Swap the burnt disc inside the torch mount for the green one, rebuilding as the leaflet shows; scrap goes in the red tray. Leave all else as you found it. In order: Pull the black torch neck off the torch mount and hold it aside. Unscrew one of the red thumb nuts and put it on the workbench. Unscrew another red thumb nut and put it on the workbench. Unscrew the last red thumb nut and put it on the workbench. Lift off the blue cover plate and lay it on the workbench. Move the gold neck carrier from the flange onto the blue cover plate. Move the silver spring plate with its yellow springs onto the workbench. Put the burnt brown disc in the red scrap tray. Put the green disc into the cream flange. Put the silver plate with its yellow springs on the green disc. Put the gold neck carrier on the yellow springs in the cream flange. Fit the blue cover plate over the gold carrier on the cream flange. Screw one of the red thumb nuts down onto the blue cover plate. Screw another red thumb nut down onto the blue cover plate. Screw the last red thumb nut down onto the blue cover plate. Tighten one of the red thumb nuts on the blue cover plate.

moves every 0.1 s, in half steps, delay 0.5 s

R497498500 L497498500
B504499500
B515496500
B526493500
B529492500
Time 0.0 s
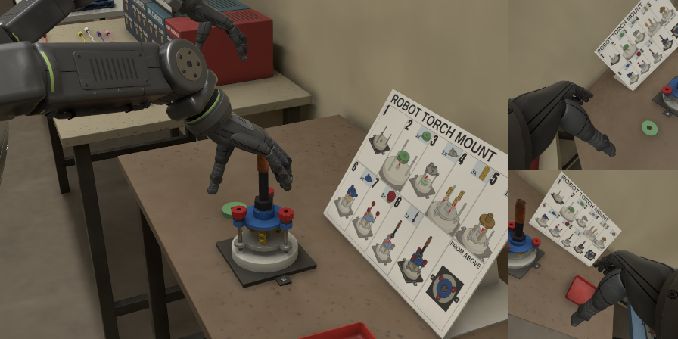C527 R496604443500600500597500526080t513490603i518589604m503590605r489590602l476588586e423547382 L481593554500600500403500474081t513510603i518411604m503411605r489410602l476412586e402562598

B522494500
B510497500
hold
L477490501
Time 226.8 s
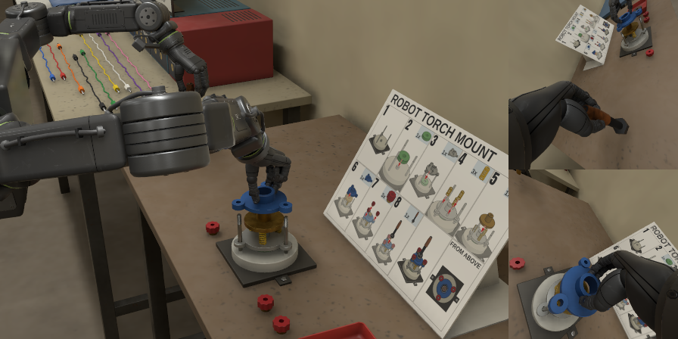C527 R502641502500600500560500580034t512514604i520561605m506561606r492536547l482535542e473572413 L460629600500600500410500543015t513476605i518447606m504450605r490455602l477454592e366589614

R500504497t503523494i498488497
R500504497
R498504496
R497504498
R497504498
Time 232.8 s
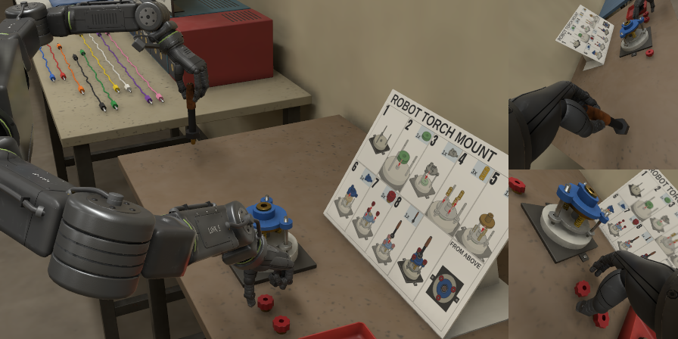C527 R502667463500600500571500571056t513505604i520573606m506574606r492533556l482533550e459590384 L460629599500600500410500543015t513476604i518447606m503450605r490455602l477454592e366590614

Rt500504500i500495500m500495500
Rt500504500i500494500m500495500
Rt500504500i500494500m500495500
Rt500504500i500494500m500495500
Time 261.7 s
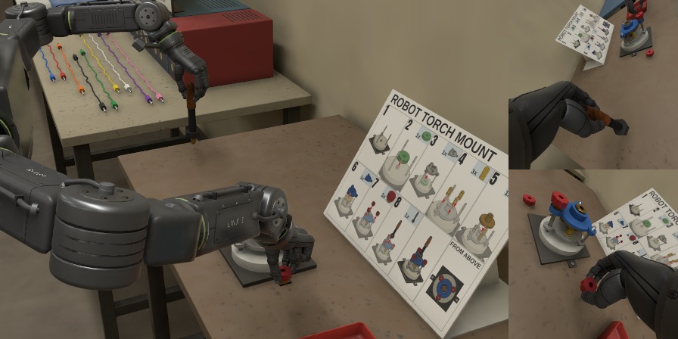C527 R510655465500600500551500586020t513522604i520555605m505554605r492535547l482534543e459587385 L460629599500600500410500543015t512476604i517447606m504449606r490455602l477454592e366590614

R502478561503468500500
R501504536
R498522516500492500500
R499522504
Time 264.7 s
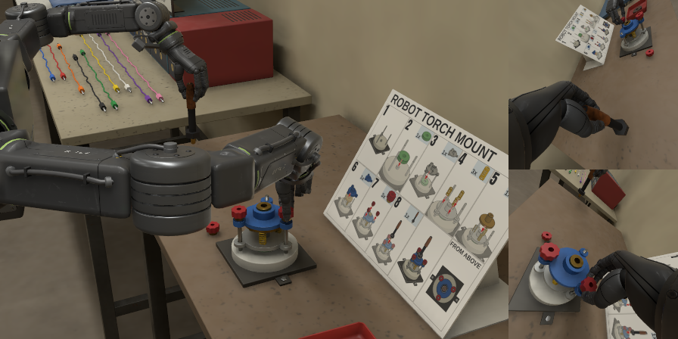C527 R512646494500600500505500600020t512522604i520555605m505554605r491535547l482535543e474588409 L460630600500600500410500543015t512476604i517447606m504449606r490455602l477454592e366590614

R498502496500598500500
R498502496500598500500
R500500497503600500500
R500498497501600498500
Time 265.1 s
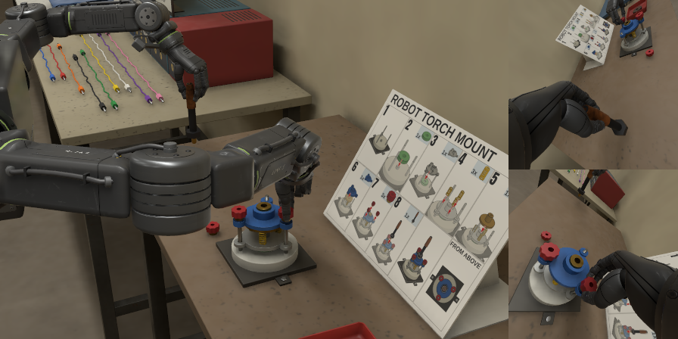C527 R512646494500600500510500599020t512522604i520555605m505554605r491535547l482535543e474586409 L460630600500600500410500543015t513476604i517447606m504450605r490455602l477454592e366590614

R500496497501594498500e513496547
R500494497501566498500 Li500513495m500502499
hold
R498494499
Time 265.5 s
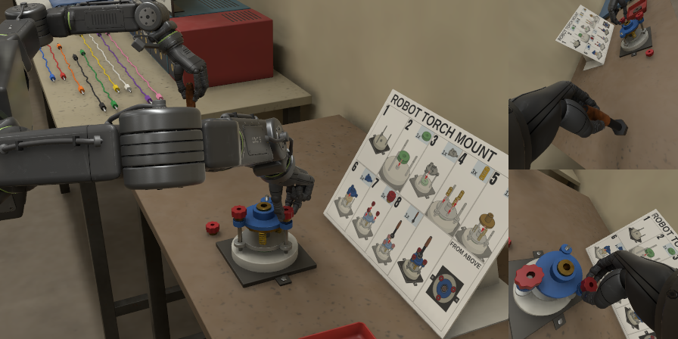C527 R512647494500600499563501578020t512522604i520555605m505554605r491535547l482535543e473574411 L460630600500600500410500543015t513476604i517447606m504450605r490455602l477454592e366590614

R498494499500502500500t503522493i499489497m499491497r500501500
hold
hold
hold
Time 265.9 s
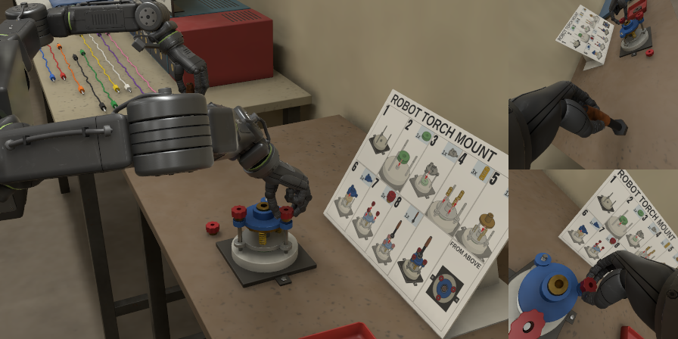C527 R512646494500600500594500533020t512522604i520555605m505554605r491535547l482535543e474573417 L460630600500600500410500543015t513476604i517448606m503450605r490455602l477454592e366590614

R500494497t502511497i499495498m500495498
Rt500501500i500501500m501500500
R500492497t500499500m500501500
R497490498500496500500t500499500i500502500m500502500
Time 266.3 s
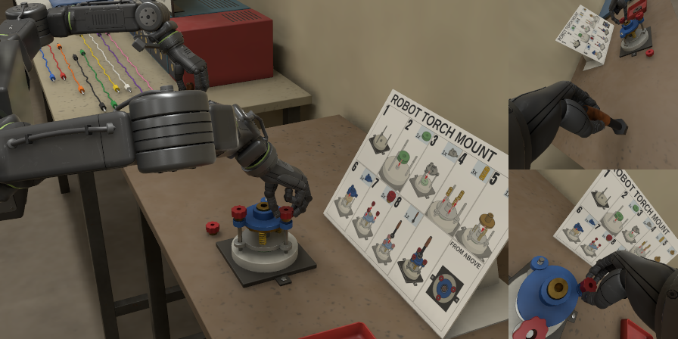C527 R512646494500600500596500529020t512521604i521554606m504554605r491536547l482535543e474573418 L460629600500600500410500543015t513476604i517448606m503450605r490455602l477454592e366590614

R497492498500476500500t500499500i500502500m500502500
R497494498500450500500t500498500i500503500m500503500
R498498496500426500500t501493500i500509500m500509500r500498502l500500502
R498504496500412500500t501493500i499510500m500510500r500499503l500499502e491502468
R500508497500414500500t501495500i499507500r500499505l501498505
R501508498503424500500t500499500r500499504l500499503
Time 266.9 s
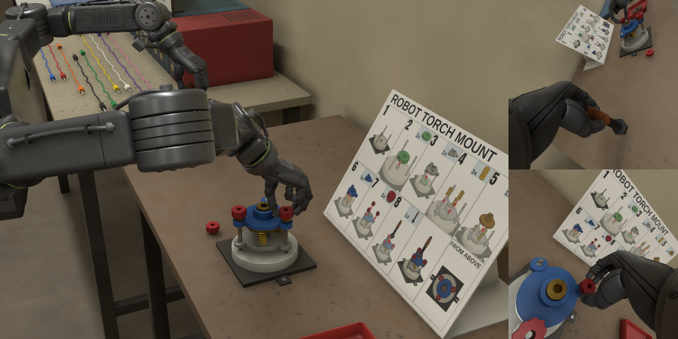C527 R512645494500600500596500530024t512519605i521556606m505555606r491536547l482535543e474573418 L460629600500600500410500543015t513476604i517448606m503450605r490455602l477454592e366590614

R509504502503450500500r500500502
R515502503r500500502l500500501
R512502511r500499502
R500506517500498500500r500499503l501500501
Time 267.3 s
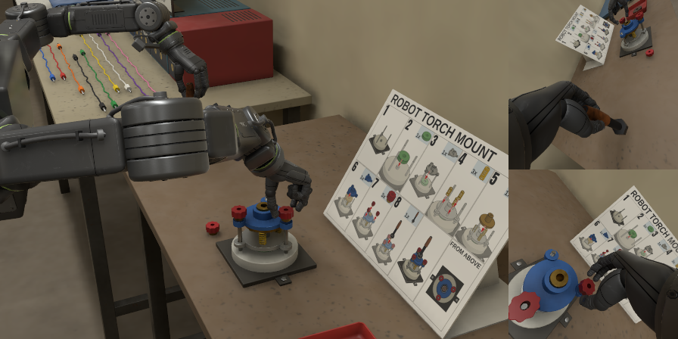C527 R512645494500600499577501563038t512513605i521564606m505563606r491535549l482534544e473573412 L460629600500600500410500543015t513476604i517448606m503450605r490455602l477454592e366590614

R489504522r500500502l501500501
R482502524l500500501
R487500528t504504500l500500502e505492526 Lt502485496i500513496m500501500
R495500531t505507500
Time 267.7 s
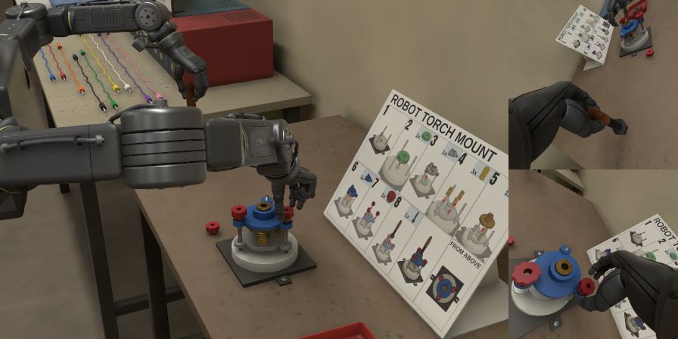C527 R514646495500600500551500586042t512512605i520566606m505567606r491534553l481533547e473575411 L460630600500600500410500543015t513476604i517448606m503450605r490455602l477454592e366590614

R507498530t505510500
R517500525t502513500
R526500512t499515500
R531500498t496512499
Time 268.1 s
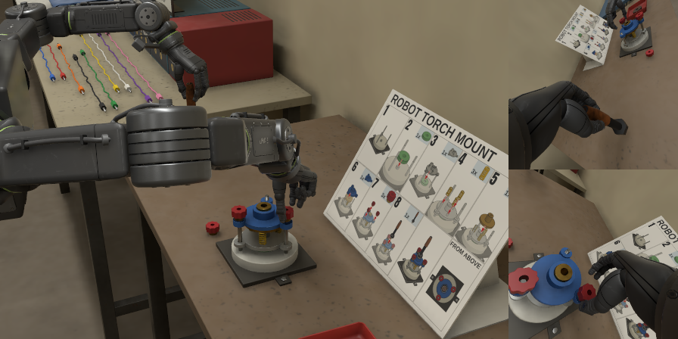C527 R513647498500600500550500587047t509506604i520566606m505567606r492534555l482533549e474575414 L460629599500600500410500543015t513476604i517448606m503450605r490455602l477454592e366590614

R529498484t494507499
R523500475t494501500
R511498468t495497500
R501498468t497494501
